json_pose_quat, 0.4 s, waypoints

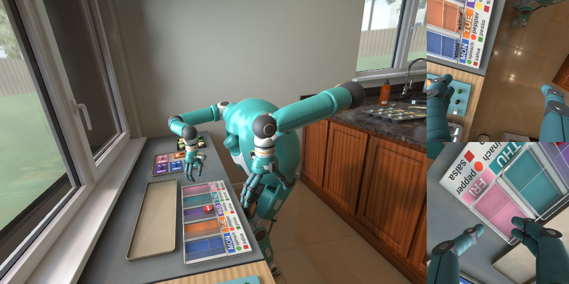R 389 46 83, 2 3 -100, 79 61 3, 46, tips 0 -32 146, 12 31 147, -12 31 147. L 252 483 191, -1 1 -100, -100 -5 1, 126, tips 0 83 141, 12 -82 142, -12 -82 142. Base. Camera 582 982 604, -29 -89 -34, -93 34 -9
{"right": {"position": [0.389, 0.046, 0.083], "rotation": [0.001, 0.443, 0.897, 0.016], "gripper": 0.046, "thumb": [0.000, -0.032, 0.146], "index": [0.012, 0.031, 0.147], "middle": [-0.012, 0.031, 0.147]}, "left": {"position": [0.252, 0.483, 0.191], "rotation": [0.002, -0.723, 0.690, 0.009], "gripper": 0.126, "thumb": [0.000, 0.083, 0.141], "index": [0.012, -0.082, 0.142], "middle": [-0.012, -0.082, 0.142]}, "base": [0.000, 0.000, 0.000]}

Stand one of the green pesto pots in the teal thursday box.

{"right": {"position": [0.386, -0.111, 0.083], "rotation": [0.003, 0.432, 0.902, 0.011]}, "left": {"position": [0.252, 0.483, 0.192], "rotation": [0.003, -0.723, 0.690, 0.009], "index": [0.012, -0.083, 0.141], "middle": [-0.012, -0.083, 0.142]}}
